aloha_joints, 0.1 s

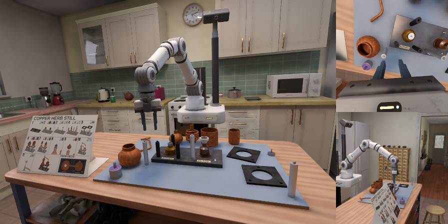R joints 9 44 75 0 61 -28, 699 -104 190, 0 1 -100, -32 95 1, 36. Torso joints 583. Base. Camera 1360 196 402, -93 -30 -20, -29 95 -7
[0.164, 0.774, 1.313, 0.007, 1.056, -0.494, 0.33, 0.583, 0.000, 0.000, 0.000]

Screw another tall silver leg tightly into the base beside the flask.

[0.194, 0.809, 1.276, 0.003, 1.057, -0.939, 0.33, 0.583, 0.000, 0.000, 0.000]
